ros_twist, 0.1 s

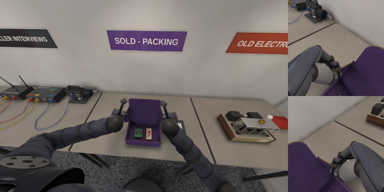R 506 -13 202, 43 48 -76, 62 -77 -14, 0, tips 15 37 124, 21 50 125, 4 51 125, -12 49 122, -27 49 109. L 462 232 202, 57 -30 -76, -31 -94 14, 0, tips 15 -38 125, 21 -51 126, 4 -51 126, -12 -50 122, -27 -49 109. Base. Camera 130 21 727, 70 18 -69, 25 -97 0

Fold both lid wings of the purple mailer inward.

right_twist: {linear: {x: -0.007, y: 0.040, z: 0.000}, angular: {x: 0.27, y: 0.12, z: -0.59}}
right_gripper: {position: 0.000}
right_thumb: {thumb_x: 0.000, thumb_y: 0.000, thumb_z: 0.000}
right_index: {index_x: 0.000, index_y: 0.000, index_z: 0.000}
right_middle: {middle_x: 0.000, middle_y: 0.000, middle_z: 0.000}
right_ring: {ring_x: 0.000, ring_y: 0.000, ring_z: 0.000}
right_little: {little_x: 0.000, little_y: 0.000, little_z: 0.000}
left_twist: {linear: {x: 0.005, y: -0.045, z: 0.000}, angular: {x: -0.24, y: -0.01, z: 0.59}}
left_gripper: {position: 0.000}
left_thumb: {thumb_x: 0.000, thumb_y: 0.000, thumb_z: 0.000}
left_index: {index_x: 0.000, index_y: 0.000, index_z: 0.000}
left_middle: {middle_x: 0.000, middle_y: 0.000, middle_z: 0.000}
left_ring: {ring_x: 0.000, ring_y: 0.000, ring_z: 0.000}
left_little: {little_x: 0.000, little_y: 0.000, little_z: 0.000}
cmd_vel: {linear: {x: 0.000, y: 0.000}, angular: {z: 0.00}}
